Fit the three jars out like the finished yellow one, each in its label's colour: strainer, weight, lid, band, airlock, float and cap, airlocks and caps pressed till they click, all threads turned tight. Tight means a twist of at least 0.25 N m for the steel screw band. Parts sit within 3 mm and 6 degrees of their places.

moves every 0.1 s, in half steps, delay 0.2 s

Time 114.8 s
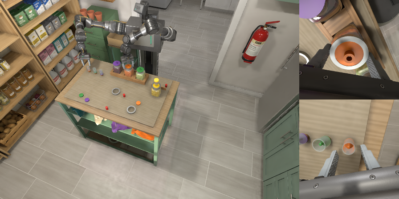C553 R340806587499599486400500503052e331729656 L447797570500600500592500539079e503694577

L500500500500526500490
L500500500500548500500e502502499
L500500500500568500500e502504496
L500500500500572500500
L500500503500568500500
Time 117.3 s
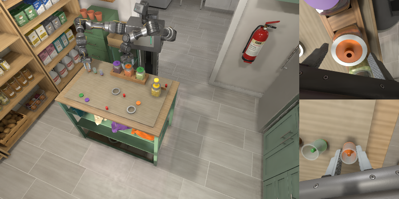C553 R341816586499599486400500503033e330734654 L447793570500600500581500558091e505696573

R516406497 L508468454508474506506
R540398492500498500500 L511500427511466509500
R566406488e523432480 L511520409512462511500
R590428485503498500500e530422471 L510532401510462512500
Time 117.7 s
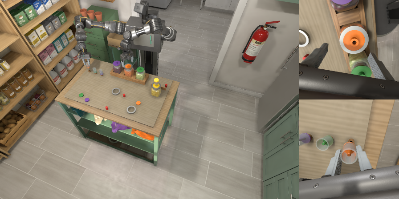C553 R344799586500599485400500503033e332728655 L448783562495600505570500572097e513693571

R609448482e534426460 L511532400509462513500
R619464484502498499500e535442451 L513532402507462515500
R620468483e538446446 L510532401505460515500
R620470483500496497500e542446442 L510532401505460515500
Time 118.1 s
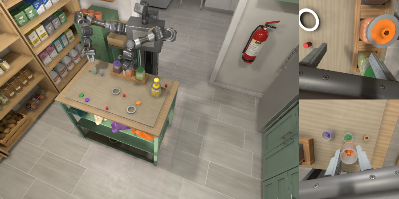C553 R361788583499599486400499502033e337716650 L449788544485598509551499586097e518701562

R622470482e550444438 L508530400505460515500
R622472482e557446437 L510530399503462516500
R622470482500498500500e566446435 L510532399502462517500
R622470482e571448436 L510530399502460517500
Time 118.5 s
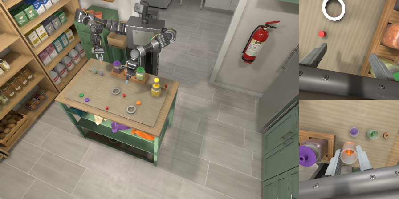C553 R384782580499599486400500501033e345705638 L451795525474596508526499597097e524711554

R622470482e575450437 L510530399500460516500
R623470483500498497500e581454440 L510530399499460517500
R620470483e585458445 L510530399497462515500
R622470482500496497500e590462448 L510530396496460517500
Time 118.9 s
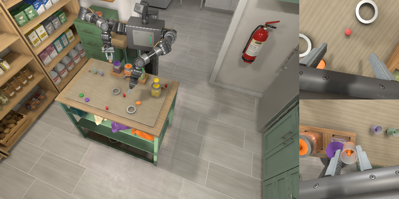C553 R411775576499599486400499500033e364692623 L454802501461592499496499600097e528725547

R619472481e591468450 L507530396495460515500
R609476482e583482452 L510528396495460515500
R595484487500498500500 L508530400493462517500
R567504492 L508536411493466514500
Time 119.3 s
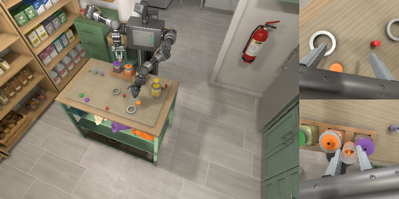C553 R432770573500599486400500498033e377686615 L456807483454588487472500596097e527734545

R540522494 L505542432494470511500
R517526498 L501540459494478508500
R504516499 L497532481495488504500
L498516494
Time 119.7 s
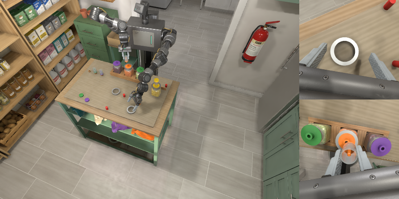C553 R445771571500599486400499497033e389685607 L458815467451583473451499587097e521748545

hold
R498500501
hold
hold
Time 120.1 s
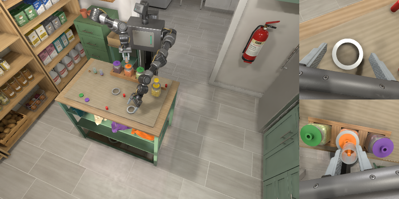C553 R445773571500599486400500497033e390686606 L458818466451582470448500585097e520752545

R500500500
hold
R504504499
R512514495
R515522495
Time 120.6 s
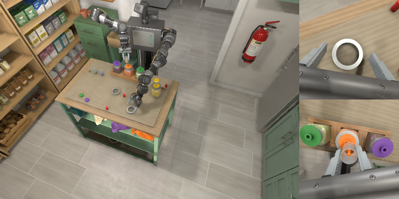C553 R445773571500599486400500497033e390687605 L457818466451582470448500585097e520751545

R510524496
R504522499
R501520502
R498516501
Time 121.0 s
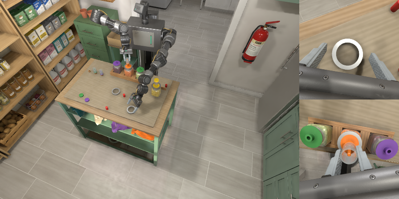C553 R447776570500599486400500497033e392688603 L458818466451582470448500585097e520751545

R500510500
hold
hold
hold
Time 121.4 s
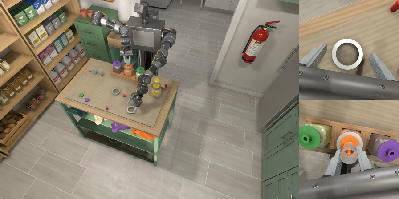C553 R447780570500599486400500497033e392690601 L457818466451582470448500585097e520751545

R500508500
R500516500
R500522500
R500522500
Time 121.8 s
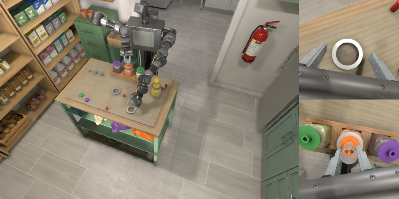C553 R447781570500599486400500497033e392691600 L457818466451582470448500585097e520751545

R499526498
R499530498
hold
hold
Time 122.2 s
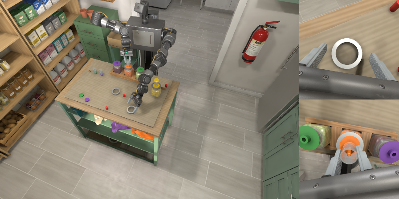C553 R447782570500599485400500498033e392691599 L458818466451582470448500585097e520751545

R499518498
R500508500
R500502500
R500496500
hold
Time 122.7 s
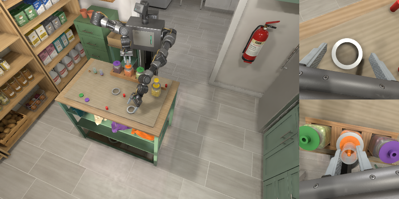C553 R447782570500599485400500498033e391692600 L457818466451582470448500585097e520752545

hold
hold
R500498503
R500502503500500500513
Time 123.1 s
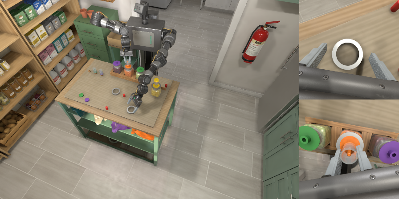C553 R447782570500599486400500497033e392692600 L457818466451582470448500585097e520751545

hold
hold
hold
R500498500
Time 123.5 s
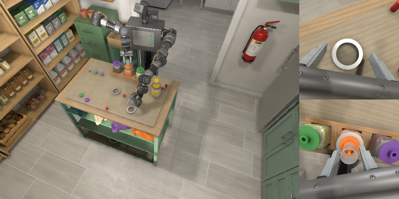C553 R447782570500599486400500497046e391692599 L457818466451582470448500585097e520751545

R500484500
R500466500e501478520
R499442498500494500500e500466534
R496430493503488500500
R489442475503482500500
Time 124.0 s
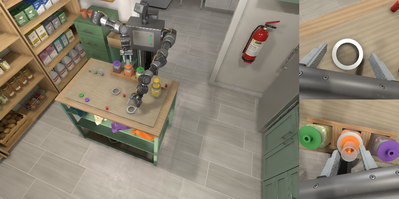C553 R447778570500599486400500497046e391690601 L457818466451582470448500585097e520751545

R480472456503476500540
R467510431503470500540
R458536412504464502540 L499502498
R453552403504462502533
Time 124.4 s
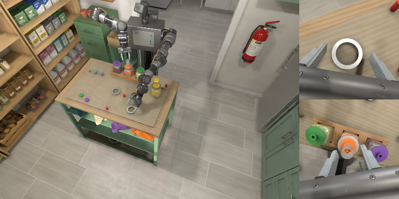C553 R444768564502599488401500483058e391686606 L457818466451582470448500585097e520751545

R454556405504460502500e510540457
R455556409504458502500e517538459
R456556416503458503500e523538459
R459558422503458503500
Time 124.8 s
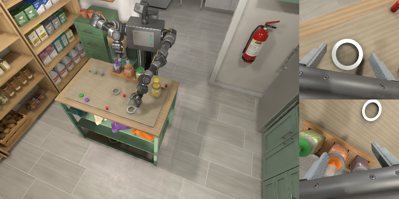C553 R435778545504600493409500458099e391693598 L457818466451582470448500585097e520751545

R461558428503458503500
R463558436501456504500e521552458
R466556442500456503500e516560457
R469556452501458504500e514564458
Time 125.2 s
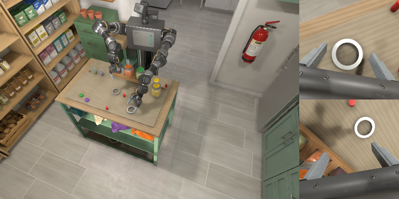C553 R427789530504600497425501433099e396701590 L457818466451582470448500585097e520751545

R473558460503458503500e518562463
R478566469501458504500e517560467
R482576476501460504500e509566471
R488582486501466504500e503570473
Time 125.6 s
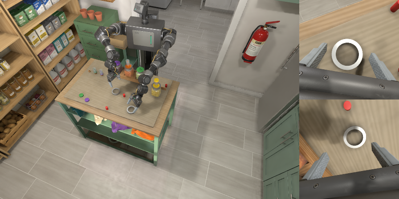C553 R420803520502600499451501413099e400717580 L457818466451582470448500585097e520752545

R493580492500474503500e496564480
R496562498500482503500
R497536500498490501500
R500514500
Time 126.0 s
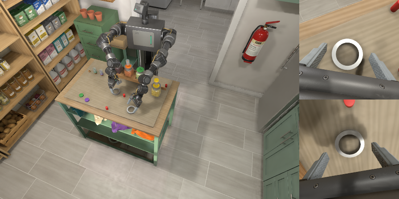C553 R418817518500600500468500405099e401727576 L457818466451582470448500585097e520752545

R501504502500500500500
hold
R500500500
hold
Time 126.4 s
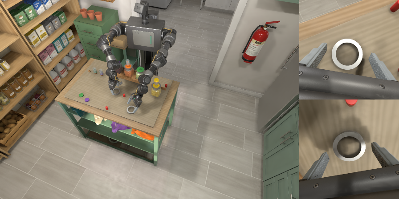C553 R418820518500600500471500404099e401730575 L457818466451582470448500585097e520751545

hold
hold
R500514500
R500530500
R500538500
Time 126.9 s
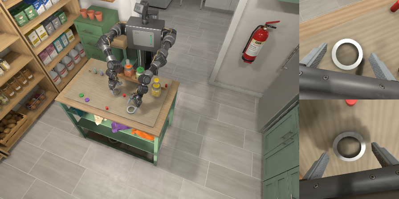C553 R418820518500600500471500404099e401730575 L457818466451582470448500585097e520751545

R500532500
R500520500
hold
hold
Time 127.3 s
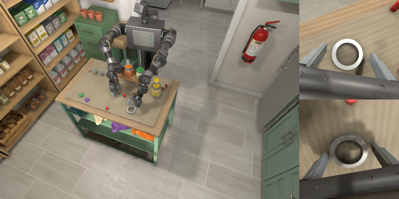C553 R418827518500600500471500404099e401734574 L457818466451582470448500585097e520751545

hold
R500498500500500500475
hold
hold
hold
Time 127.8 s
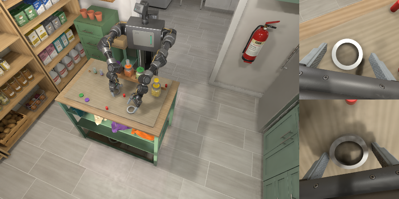C553 R418827518500600500471500404099e401735574 L457818466451582470448500585097e520751545

hold
hold
R501492502
R501476502500498500500
R500448506500492500500
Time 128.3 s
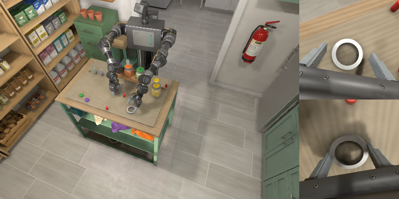C553 R418827518500600500471500404079e401735574 L457818466451582470448500585097e520751545

R499418514500486500500
R500398527500480500500
R498392547500474500500
R498400568500468500500
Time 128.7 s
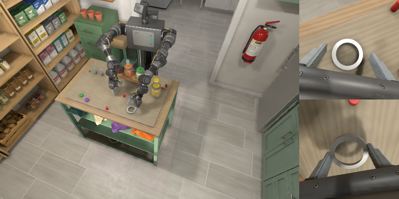C553 R418818519500600500476500403079e400728576 L457818465451582470448500585097e520751545

R498414586502464499500
R498432602503462500500
R496446612503462500500
R496456617502462499500
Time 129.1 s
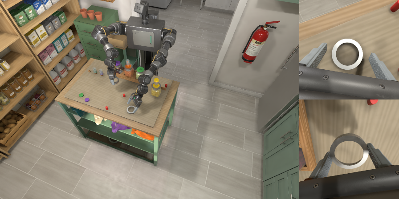C553 R418798531500600499496499400079e391711586 L457818466451582470448500586097e520752545

R497460619502462499500
R499460620503460500500e449456573
R499460618503462500500e457458572
R498470608503466500500e461468565
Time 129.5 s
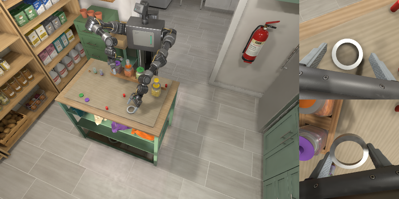C553 R417788553500600499523499403079e378700600 L457818466451582470448500585097e520752545

R499484591503470500500
R498502565503476500500
R499520535502484499500
R500526516502490499500
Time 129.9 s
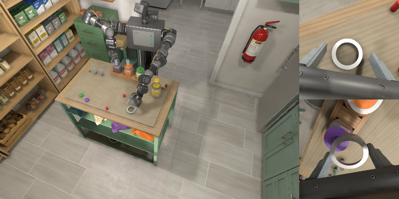C553 R417782575500600499545500411079e370693613 L457818466451582470448500585097e520752545

R501518504
hold
hold
hold
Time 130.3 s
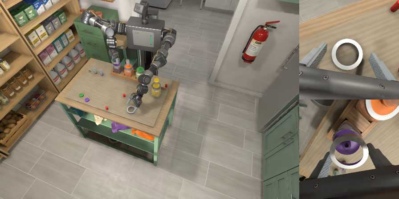C553 R417786579500600500553500415079e368695613 L457818466451582470448500585097e520752545

R502512506
R505526512
R503532513
R501528507
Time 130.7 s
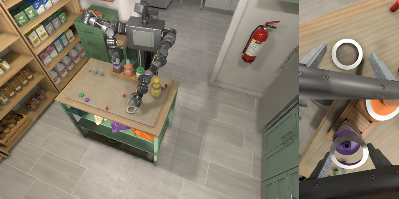C553 R417786580500600500552500415079e368696613 L457818466451582470448500585097e520751545

R500522503
R501520502
R503520500
R500520500
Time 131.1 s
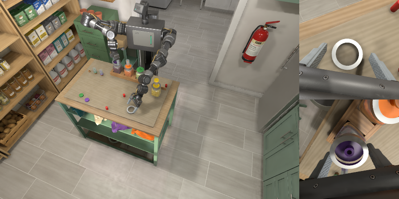C553 R417792581500600500552500415079e367699610 L457818466451582470448500585097e520752545

R500512500
hold
hold
R500502500500534500500e503494500 L500516500
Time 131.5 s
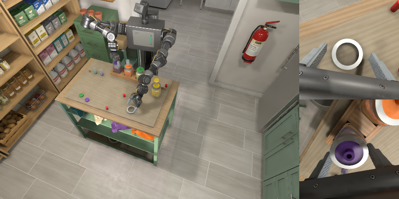C553 R417796581500600501552500415079e367701608 L457818466451582470448500585097e520751545

R500502500500570500500 L500530500
R500502500498598501500 L498538501
R500502500498610501500e500500500 L499534498
R500502500500616500500 L499522498
